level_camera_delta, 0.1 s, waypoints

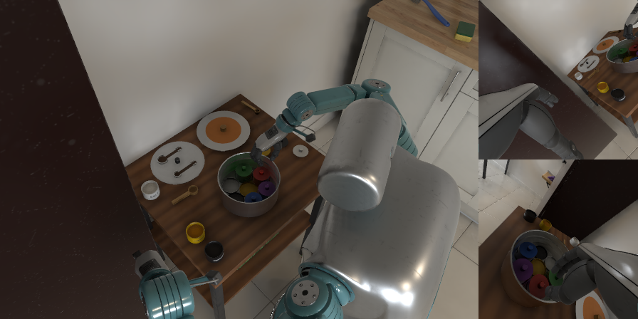R 91 993 765, 0 100 0, -95 0 -32, 26, tips 15 26 125, 24 67 126, 7 68 126. L -160 778 277, 0 100 0, 61 0 -79, 96, tips 15 12 123, 21 -106 124, 4 -106 125. Base. Camera 1116, 0 79 61, 100 0 0

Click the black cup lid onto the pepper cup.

R530504575500495500501t500499500i500500500m500501500 L500500500500500500500 B500500500
